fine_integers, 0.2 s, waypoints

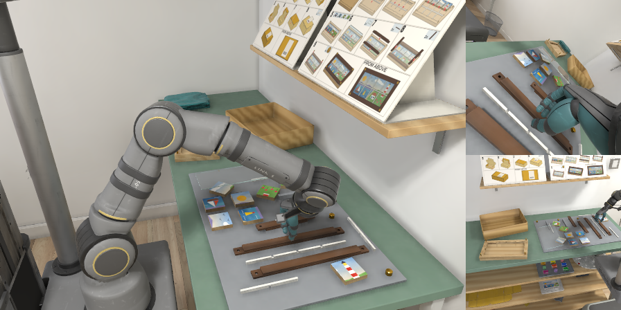R 458 36 75, 0 0 -100, -1 100 0, 13, tips 13 26 105, 18 52 105, 3 52 105. Base. Camera 184 -597 631, 20 87 -45, 97 -24 -3
45837,3554,7459,148,-31403,24,1333,1270,2632,10464,1772,5230,10530,346,5220,10513,0,0,0

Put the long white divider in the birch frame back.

45826,3569,7465,146,-31409,63,1331,1266,2617,10465,1770,5279,10563,349,5171,10529,175,-578,-48
